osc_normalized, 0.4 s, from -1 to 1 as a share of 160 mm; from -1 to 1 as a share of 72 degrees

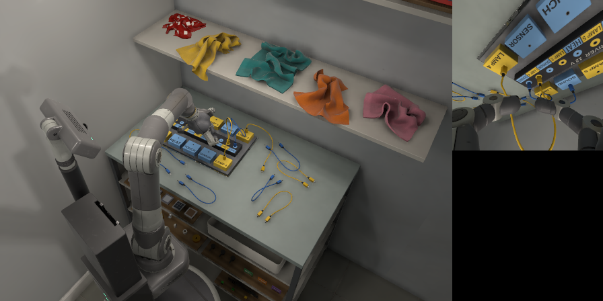R 558 211 151, 47 -19 -86, 50 86 8, 20, tips 0 -22 158, 30 125 157, 0 21 160, -30 124 157. Base. Camera -233 -691 1381, 46 48 -74, 73 -69 0

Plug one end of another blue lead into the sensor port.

[-0.364, -0.329, 0.331, 0.018, 0.035, -0.344, 0.74, 0.000, 0.000, 0.000, 0.000, 0.000, 0.000, 0.000, 0.000, 0.000, 0.000, 0.000, 0.000, 0.000, 0.000, 0.000]
